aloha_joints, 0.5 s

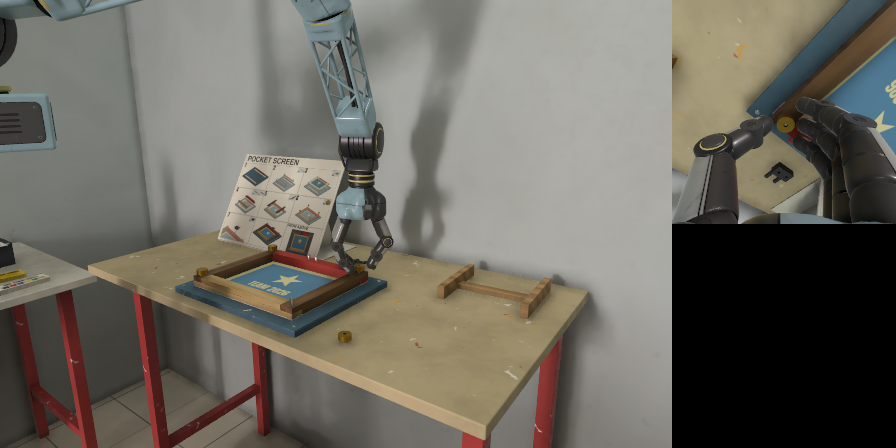R joints 28 71 36 92 121 -40 65, 752 -39 69, -3 0 -100, -89 46 3, 32, tips 0 -27 175, 30 24 178, 0 28 178, -30 24 178. Torso joints 777. Camera 168 -948 433, 48 84 -25, 86 -50 -2
[0.496, 1.235, 0.629, 1.600, 2.108, -0.705, 1.138, 0.21, 0.000, -0.027, 0.175, 0.030, 0.024, 0.178, 0.000, 0.028, 0.178, -0.030, 0.024, 0.178, 0.777]

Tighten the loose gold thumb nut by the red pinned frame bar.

[0.559, 1.292, 0.748, 1.606, 1.934, -0.804, 0.313, 0.20, 0.000, -0.027, 0.175, 0.030, 0.025, 0.178, 0.000, 0.026, 0.178, -0.030, 0.026, 0.178, 0.777]
